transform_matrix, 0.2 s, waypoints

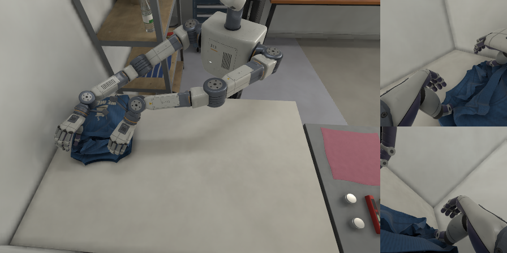R 896 -309 895, 68 13 -72, 64 36 67, 46, tips 15 16 125, 21 78 126, 4 78 125, -12 78 122, -28 80 109. L 772 -151 886, 29 -28 -92, -94 -28 -21, 46, tips 15 -16 125, 21 -77 126, 4 -78 125, -13 -78 122, -28 -81 110. Base. Camera 891 364 1641, -43 -33 -84, -58 81 -2
right matrix: -0.343 0.645 0.683 0.896 0.925 0.359 0.126 -0.309 -0.164 0.675 -0.720 0.895; gripper: 0.046; thumb: 0.015 0.016 0.125; index: 0.021 0.078 0.126; middle: 0.004 0.078 0.125; ring: -0.012 0.078 0.122; little: -0.028 0.080 0.109
left matrix: 0.197 -0.938 0.286 0.772 -0.920 -0.277 -0.277 -0.151 0.339 -0.209 -0.917 0.886; gripper: 0.046; thumb: 0.015 -0.016 0.125; index: 0.021 -0.077 0.126; middle: 0.004 -0.078 0.125; ring: -0.013 -0.078 0.122; little: -0.028 -0.081 0.110
base: 0.000 0.000 0.000

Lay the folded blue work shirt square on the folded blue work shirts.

right matrix: -0.369 0.644 0.670 0.894 0.915 0.376 0.143 -0.311 -0.160 0.667 -0.728 0.907; gripper: 0.047
left matrix: 0.198 -0.938 0.284 0.769 -0.920 -0.278 -0.276 -0.154 0.338 -0.207 -0.918 0.898; gripper: 0.047; ring: -0.013 -0.079 0.122; little: -0.028 -0.081 0.109
